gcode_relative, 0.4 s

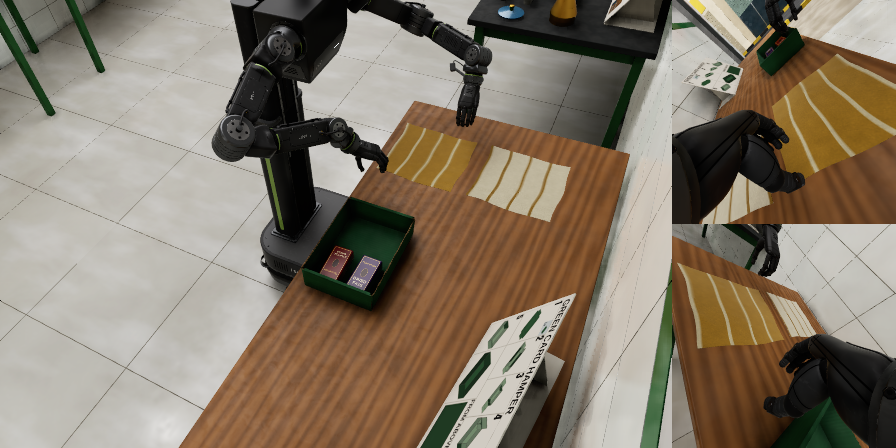R 367 -212 926, 6 3 -100, 84 53 7, 43, tips 13 12 104, 17 67 105, 3 68 105, -11 68 102, -23 69 92. L 529 155 892, 0 0 -100, -12 99 0, 43, tips 13 -11 105, 18 -67 106, 4 -67 105, -11 -68 102, -23 -69 92. Base. Camera 902 -1317 2075, -35 56 -75, 89 46 -7

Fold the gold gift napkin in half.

T1 G91 G1 X1.0 Y78.5 Z-7.4 A-0.8 B1.1 C12.2 S44.1
T2 G91 G1 X9.1 Y-11.4 Z-15.1 A-0.5 B0.3 C-1.6 S43.6
